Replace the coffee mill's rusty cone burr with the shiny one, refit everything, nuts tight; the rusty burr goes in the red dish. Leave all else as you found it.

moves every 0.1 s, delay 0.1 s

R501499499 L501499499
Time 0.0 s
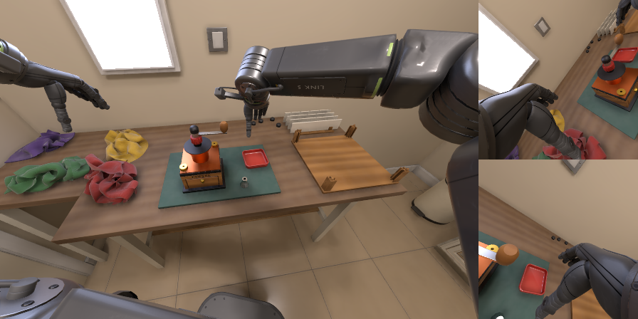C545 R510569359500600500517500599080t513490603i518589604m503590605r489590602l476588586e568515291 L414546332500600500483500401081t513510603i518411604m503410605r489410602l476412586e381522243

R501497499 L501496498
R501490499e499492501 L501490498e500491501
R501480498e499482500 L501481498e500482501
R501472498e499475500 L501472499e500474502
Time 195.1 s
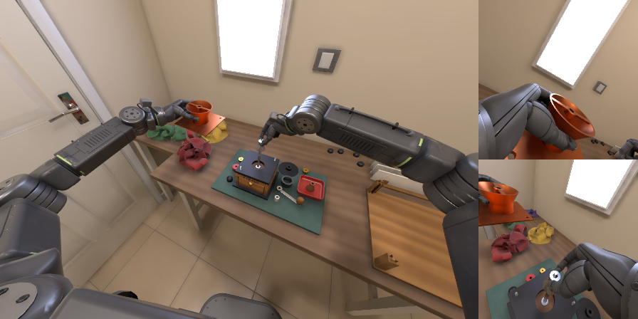C545 R520588359457590498494500600005t513527604i513552605m505538553r491535547l482535542e599555288 L464570382597523498495515401062t512500605i517418606m503432606r490429602l475409584e392572290

R501539498e499518499
R501539498
R501534499
R501528499
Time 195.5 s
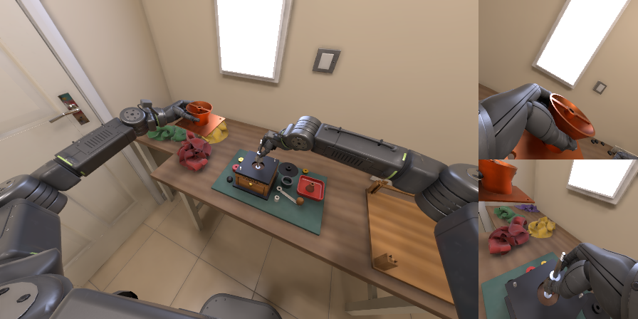C545 R520603359457590497494500600005t513527604i513552605m505538553r491535547l482535542e599563287 L464570382597523498495515401062t512500605i517418606m503432606r490429602l476412586e393572290

R501519498
R500512498t501510497i501490496r500501500
R500506498t500503499i500497499r500501500
Rt500499500i500501500r500499500
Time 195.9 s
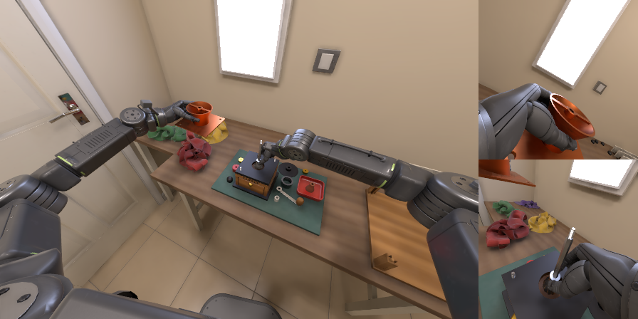C545 R520609359456590498494500600006t513527604i513552605m505538553r491536547l482535542e598566287 L464570381597523498495515401062t512500605i517418606m503432606r490429602l476412586e393572290

R501500499t500499500i500501500r500499500
R502498499t500498500i500502500
R506489499t500498500i500502500
R513480498t500498500i500502500
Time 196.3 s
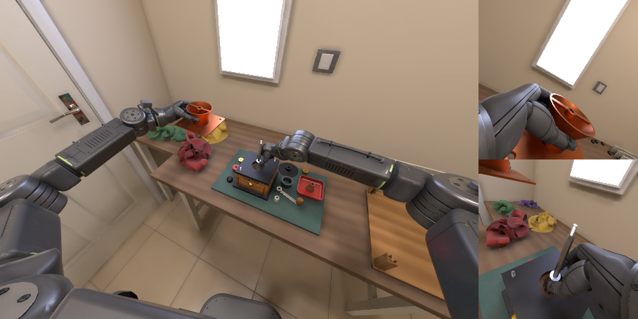C545 R520610359457590498494500600009t513524604i513554605m505538553r491535547l482535542e598565287 L464571382597523498495515401062t512500605i517418606m503432606r490429602l476412586e393572290

R524477496500502500500t500492500i500508500m500498503r500500501l500499501 Lt502484501i500502501m501510498l500501501
R536480494500504500500t500487500i500513500m500500505r500499505l500499504
R548488490500506500500t500483500i500517500m500500505r500499504e529490476
R558495488500507500500t500486500i500514500m500500505l501499505 Ll499502501
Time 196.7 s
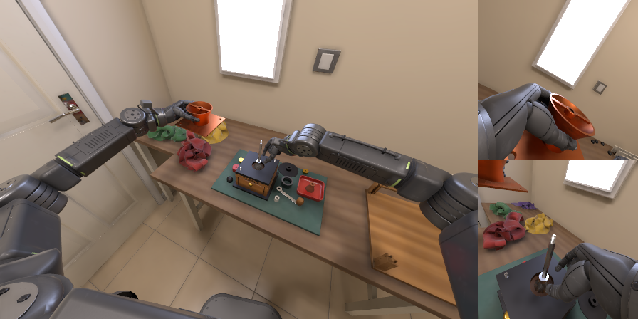C545 R529603358457590499497500600023t512515604i513564605m505537556r491534550l481534545e606562282 L464570381597523498495515401062t512500605i517419606m504432607r490429602l476413586e393572290

R561504487500508500500m500499504r500501503
R558512487500508500500m500499504l501499503
R546523489500507500500r500501503 Li500503500m500511497l500501501
R534532492500506500500r500500502l500500501
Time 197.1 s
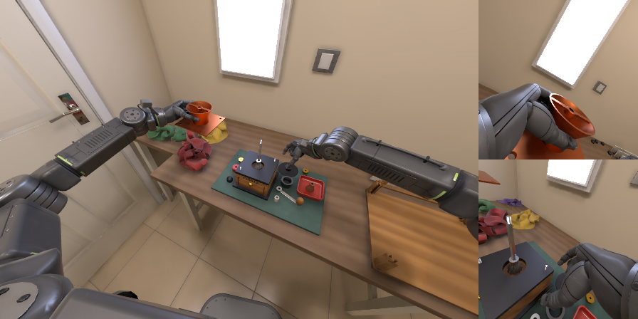C545 R548604355457590503507500600039t512504604i513575605m505536562r491535553l482533549e616562270 L464570382597523498495515401062t512500605i517419606m504432607r490429602l476417588e392572290

R519537495500505500500
R510537497500505500500r500499501
R503532498500505500500
R501526499500504500500e496510502
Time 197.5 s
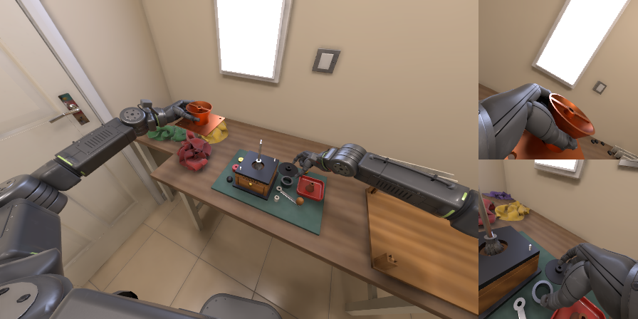C545 R555617354457590506513500599040t513503604i513575605m505536562r492534555l482533550e617568267 L464570382597523498495515401061t512499606i516420606m503432606r490429602l476417589e392572290

R500521499500503500500
R500517499
R500511498 Lt500484500r500501500l500499500
R500505498500501500500
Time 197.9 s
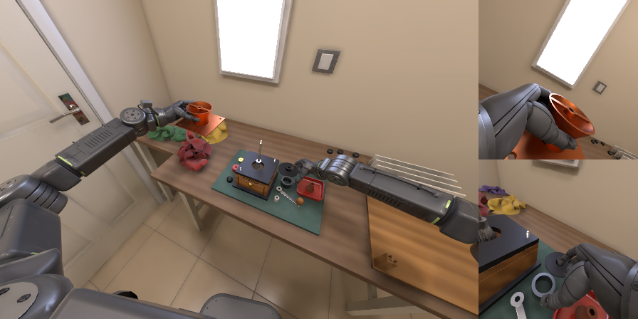C545 R555625354457590507516500599040t513503604i513575605m505536562r492534555l482533550e616571268 L464571382597523498495515401061t512499606i516420606m503432606r490429602l476417588e392572290

hold
Li501502501l500501501
hold
hold
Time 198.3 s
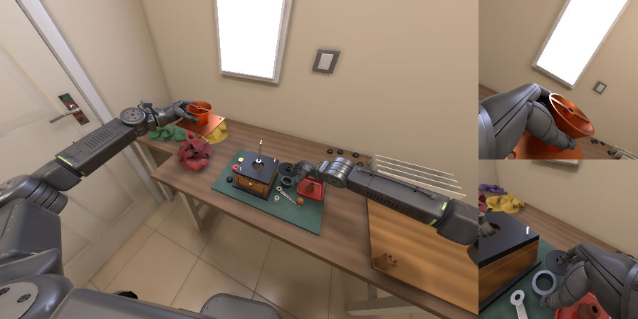C545 R555626354457590507517500599040t513503604i513575605m505536562r492534555l482533550e616571268 L464571382597523498495515401061t511499605i517419606m503432606r490430602l477418589e392572290

R498505500
R495511501
R492517501
R491519500
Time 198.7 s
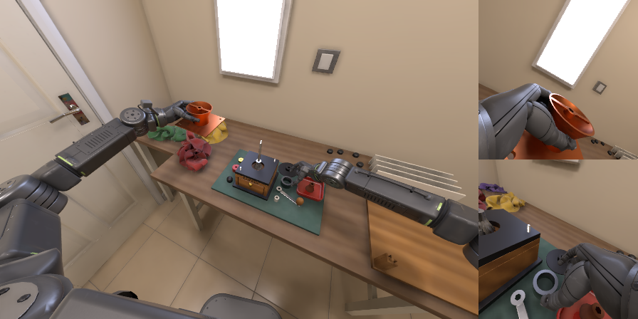C545 R554629354457590507517500599040t513503604i513575605m505536562r492534555l482533550e614573269 L464571382597523498495515401061t511499605i517419606m503432606r490430602l477418589e392572290

R493515500
R495511499
R497505499
R499502499
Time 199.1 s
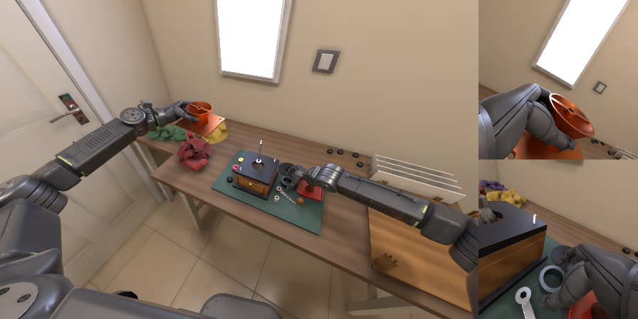C545 R552633354457590507517500599040t513503604i513575605m505536562r492534555l482533550e612576270 L464571382597523498495515401061t511499605i517419606m503432606r490430602l477418589e392572290

hold
Rt500503500i500496500
Rt500509500i500490500 Lt503485501l498499500
Rt500503500i500497500
Rt500508500i500493500m500500499r500500499l500500499
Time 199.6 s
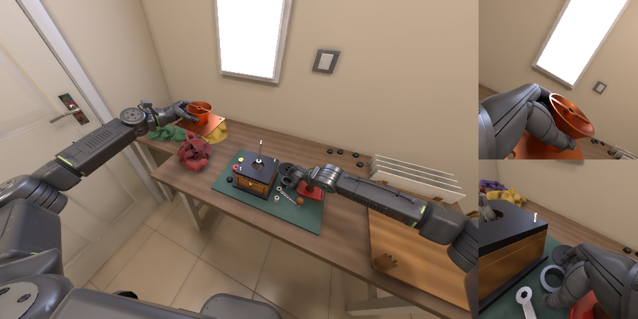C545 R552633355457590507517500599032t513508604i513569605m505536562r492534555l482533550e612576270 L464571382597523498495515401061t512499605i517419606m503432606r490430602l476418589e392572290

Rt500502500i500496500m500501500r500500501l501500500 Ll500501501
Rt500504500i500495500m500500501r500500501
Rt500504500i500496500m500500501r500499500
Rt501510499i501490499m500500498r500500498l500500498 Lt501484500
Rt501515498i501485498m500500497
Rr500500497
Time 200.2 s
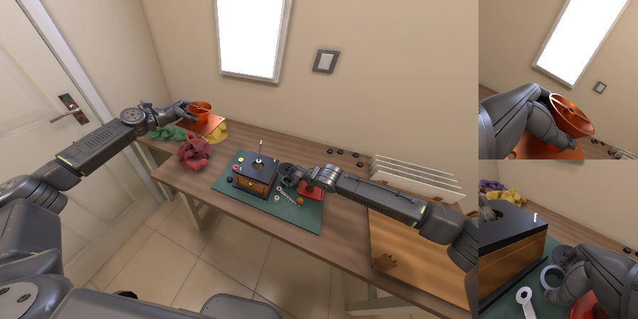C545 R552633355457590507517500599028t513511604i513566605m505537560r492534554l482533548e612576270 L464571382597523498495515401061t512499605i517419606m503432606r490430602l476419589e392572290

Rt501516498i501484497m500500497l501500498
Rr500500498
Rm500500497r500500498l501501498
Rm500500497r500500498l500500498
hold
Rt501517498m500500498r500500498l500500498
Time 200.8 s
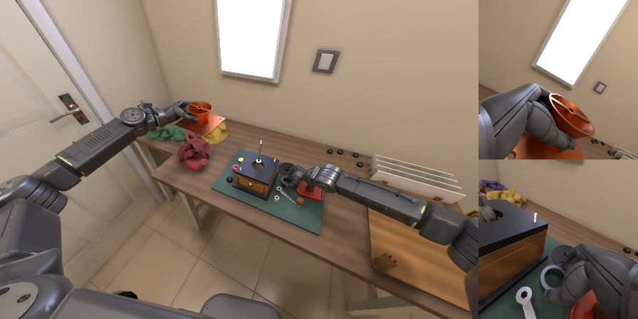C545 R552633355457590507517500599027t513511604i512566605m505537555r492533550l482533545e612576270 L464571382597523498495515401061t512499605i517419606m503432606r490430602l476419589e392572290

Rm500500498r500500498
R500495499
R500489499
R500480499m500501499r500501499l500501499
R500473498 Lt500485501l499500500
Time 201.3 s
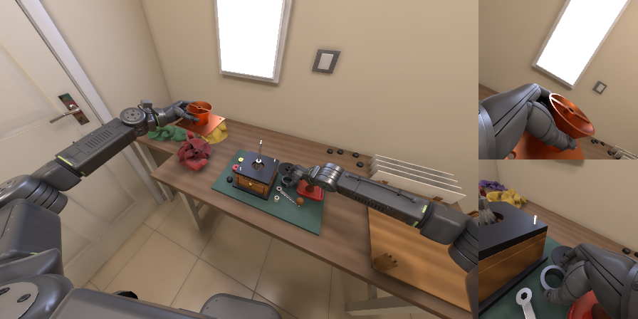C545 R552631355457590507517500599028t512511605i512566605m505537554r492533548l482533544e613575270 L464571382597523498495515401061t512499605i517419606m503432606r490430602l476419589e392572290

R500465498
R500457498e505478502
R500447499t500516497r500501499l500501500e505473503 Ll499503501
R499439499 Ll499509503
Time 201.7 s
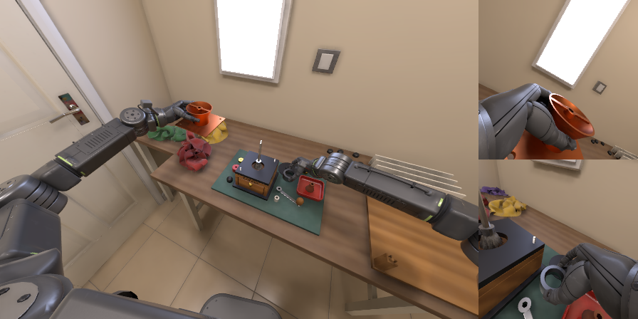C545 R552617354457590508517500599028t512511605i512566605m505538553r492534548l482534543e615568270 L464571382597523498495515401061t511499605i517419607m503432606r490430602l476419589e392572290

R497434499
R495432499 Lt502484500m501512497l499505501
R492433500r499501500 Lt502483500l499500500
R488436501e494472511
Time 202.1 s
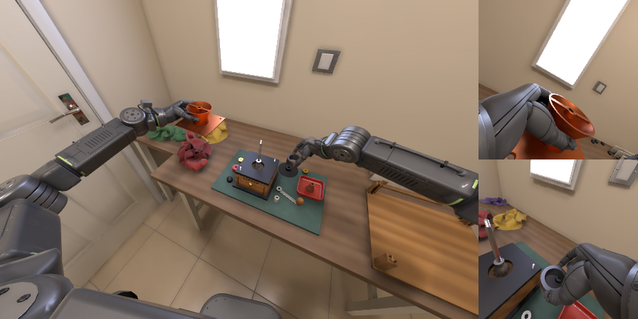C545 R550595355457590508517500599028t511511604i512566605m505538553r492535547l482535543e616559271 L464570382597523498495515401061t512499605i517419607m503432606r490430602l476426591e392572290

R479444502e487474517
R470456503e482479522
R461470504e477486526
R455481505e474489527
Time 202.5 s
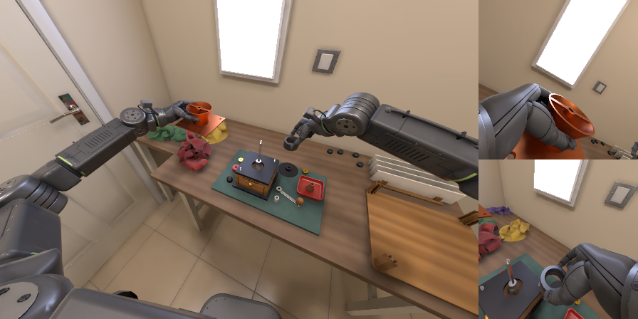C545 R541579356457590507517500599028t511511604i512566605m505538553r491536547l482535543e611551277 L464571382597523498495515401061t512499605i517419607m503432606r490430602l476425591e392572290

R455490505
R459493505
R467495503
R474496502
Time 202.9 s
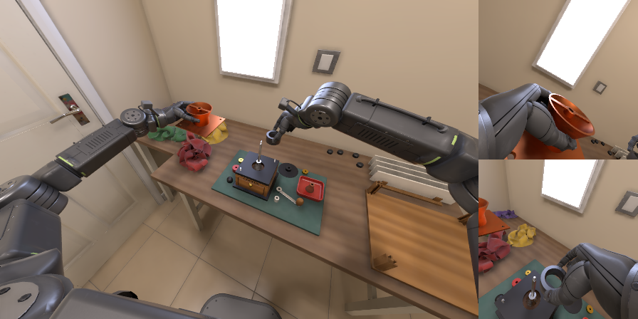C545 R526576358457590507517500599028t511511604i512566605m505538553r491536547l482535543e602549286 L464571381597523498495515401061t512499605i517419607m503432606r490430602l476425591e393572290

R480496501
R485497501
R492498500
Rt502517498
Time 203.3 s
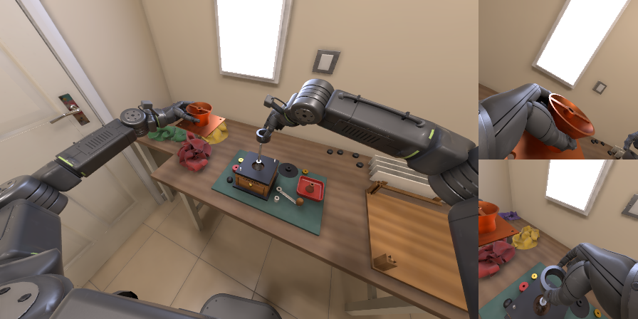C545 R520576359457590507517500599028t511511604i512566605m505538553r491536547l482535543e597549289 L464571381597523498495515401061t512499605i517419607m503432606r490430602l476425591e393572290

Lm501512498l498499500
R501498498
hold
hold
R500503499
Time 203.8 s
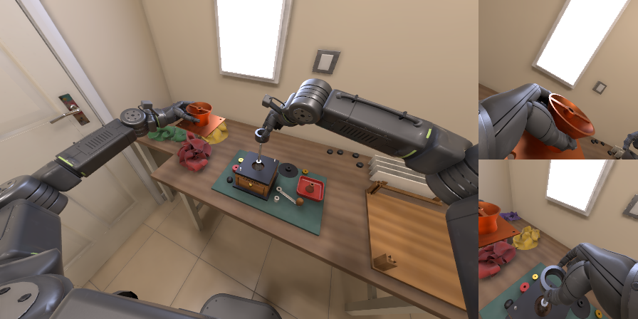C545 R520576359457590507517500599028t511511605i512566605m505538553r491536547l482535543e597549289 L464571381597523498495515401061t512499605i517419607m503432607r490430602l476424591e393572290

R500509499
R500517500
R500523499
R500530499e500513501
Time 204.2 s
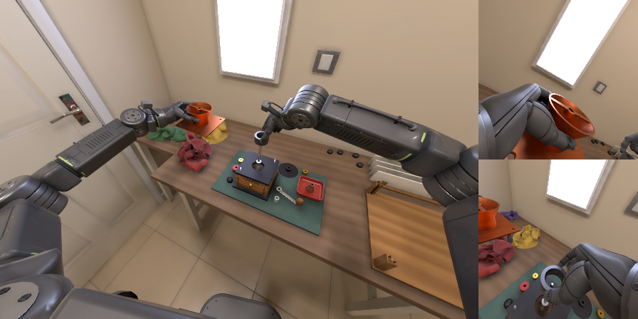C545 R520581360457590507517500599028t511511605i512566605m505538553r491536547l482535543e597552289 L464571381597523498495515401061t512499605i517419607m503432607r490430602l476424591e393572290

R501536498
R502541498
R502541498
R501539498
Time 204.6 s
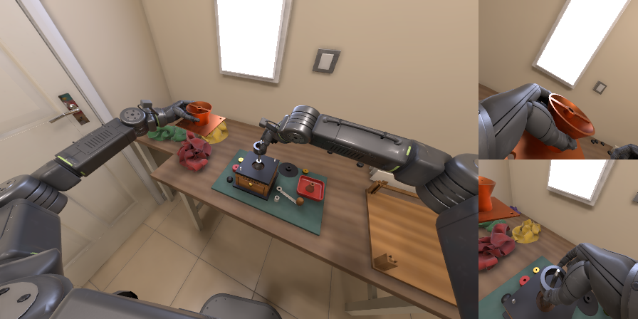C545 R520594359457590507517500599028t511511605i512566605m505538553r491536547l482535543e597558289 L464571381597523498495515401061t512499605i517419607m503432607r490430602l476424591e393572290

R501534498
R501527498 Ll498499500
R501519498e497508501
R501513499
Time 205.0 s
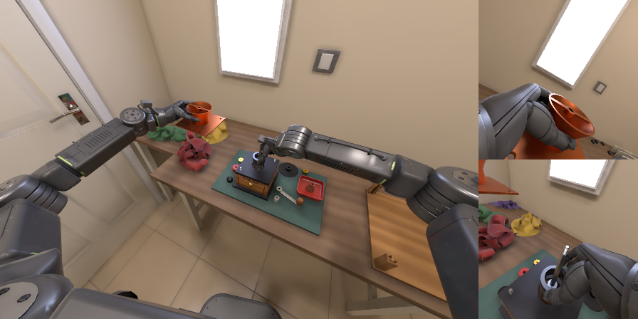C545 R520604359457590507517500599028t511511605i512566605m505538553r491536547l482535543e597563288 L464571381597523498495515401061t512499605i517419607m503432607r490430602l476423591e393572290

R501510499 Ll499499499
R501506498 Ll499498499
R501503498
hold
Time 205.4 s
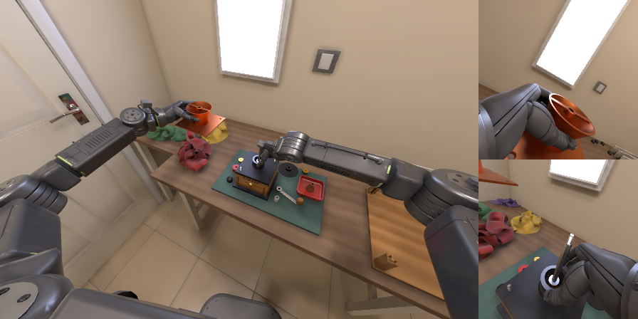C545 R520607359457590507517500599028t511511605i512566605m505538553r491536547l482535543e597564288 L464571381597523498495515401061t512499605i517419607m503432607r490430602l476424591e393572290

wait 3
R501500499t503516498
R501503499
R501505499
R500506498
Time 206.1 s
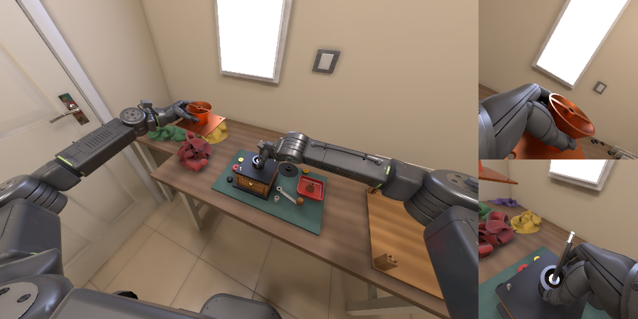C545 R520608360457590507517500599028t513511605i512566605m505538553r491536547l482535543e597565288 L464571381597523498495515401061t512499605i517419607m503432607r490430602l476423591e393572290

R500505498
R501505498
R501505499 Ll498497499
R501505499
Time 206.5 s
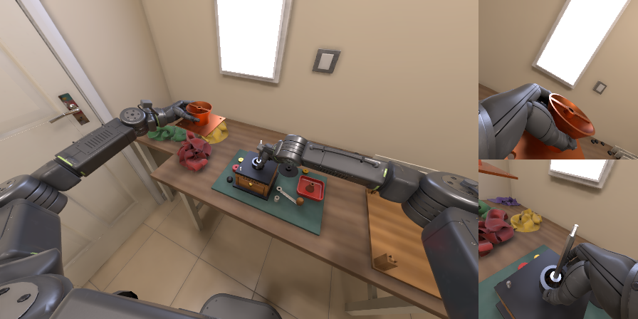C545 R520611359457590507517500599028t513511605i512566605m505538553r491536547l482535543e597566288 L464571381597523498495515401061t512499605i517419607m503432607r490430602l476423591e393572290

Rt500517497
R501501498 Ll498497499
hold
hold
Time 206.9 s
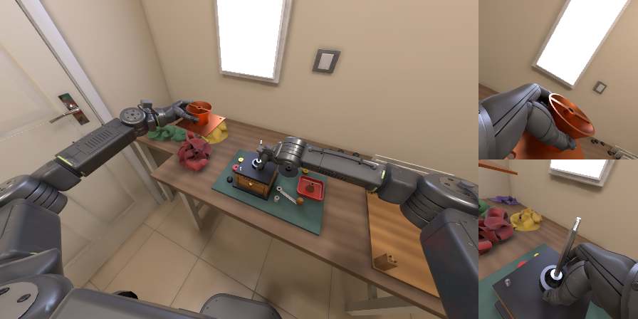C545 R520612360457590507517500599028t512511604i512566605m505538553r491536547l482535543e596567288 L464571381597523498495515401061t512499605i517419607m503432607r490430602l476420590e393572290

Ll499497499
hold
R500500499t501508499i501492499
Rt500499500i500499500
Ri500501500
R501499498t500499500i500502500
R504494498t500499500i500502500
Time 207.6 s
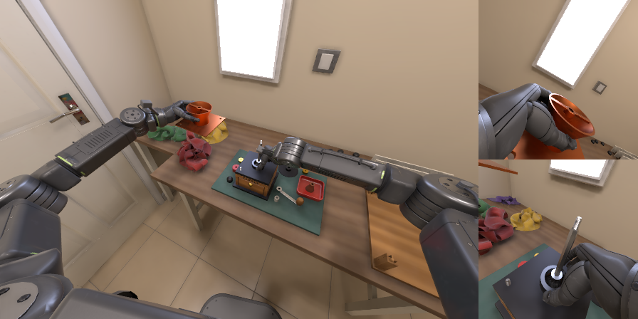C545 R520612360457590507517500599031t512509604i512568605m505538553r491536547l482535543e596567288 L464571382597523498495515401061t512499605i517419607m503432607r490430602l476418589e393572290

R508484497t500498500i500502500
R515477491t501506500i501494500m500499509r500498508l501498507
R522476481t502513499i502488499m500499507r500498506l501498505
R528482468t502517498i502484498m500500502r500500502l500500502e531486477
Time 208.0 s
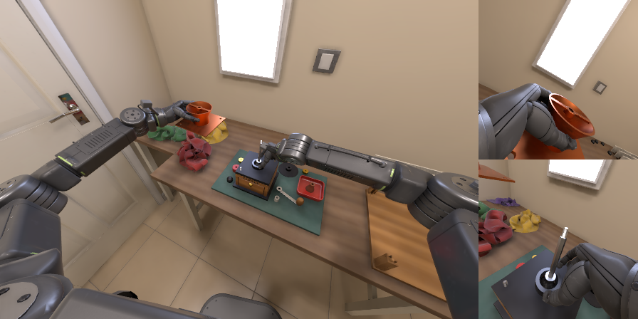C545 R524606357457590508517500599023t513514604i513563605m505537559r491534553l482533548e601564285 L464571381597523498495515401061t512499605i517419607m503432607r490430602l476418589e393572290

R534488457t500501500i500499500m500500503r500500503l500500502e538490467
R536495450t499497501i499503501e540494460
R536503449t500501500i500498500m500500503r500500502
R531515457t500501500i499500500m500500501r500500501
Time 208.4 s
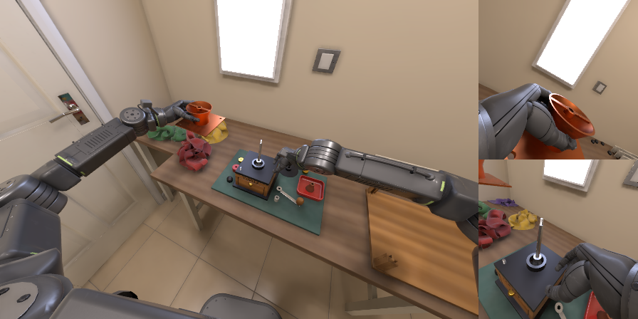C545 R535604342457590508517499599017t513518604i513559605m505536562r491534555l482533549e614562273 L464570382597523498495515401061t512499605i517419607m503432607r490430602l476418589e392572290

R522530469499499499500t500504500i500497500
R513540482t499499501i499502501
R506543491
R503539496500500500500t500499500
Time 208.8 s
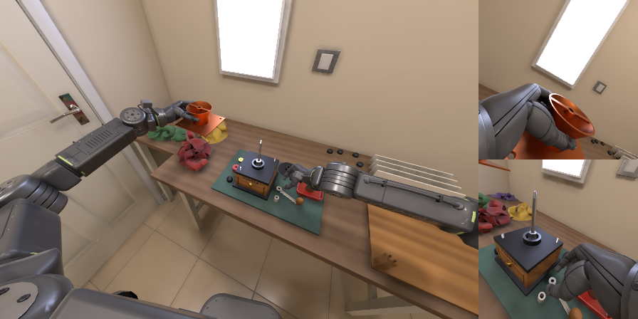C545 R541615335457590507516500599015t512519605i513559606m505536562r491534556l482533550e618567265 L464570382597523498495515401061t512499605i517419607m503432607r490430602l476418589e393572290

R501531498e497513500
R501525499
R500520499
R500514499
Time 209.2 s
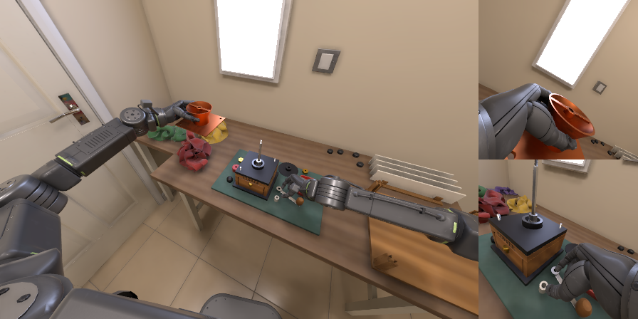C545 R541625335457590507516500599016t513520604i512559606m505536562r491534556l482533550e617571265 L464570382597523498495515401061t512499605i517419607m503432607r490430602l476418589e393572290

R500508498
Ll500499500
hold
hold
